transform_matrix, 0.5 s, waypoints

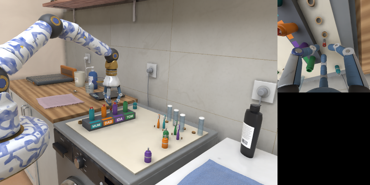R 609 137 89, -2 0 -100, 80 60 -2, 28, tips 0 -21 146, 19 11 147, -19 11 147. Base. Camera -28 -754 441, 66 70 -26, 73 -68 3
matrix: -0.604 0.797 -0.017 0.609 0.797 0.604 -0.004 0.137 0.007 -0.015 -1.000 0.089; gripper: 0.028; thumb: 0.000 -0.021 0.146; index: 0.019 0.011 0.147; middle: -0.019 0.011 0.147
base: 0.000 0.000 0.000

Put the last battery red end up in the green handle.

matrix: -0.595 0.803 -0.008 0.606 0.803 0.595 0.001 0.139 0.005 -0.005 -1.000 0.055; middle: -0.019 0.010 0.147
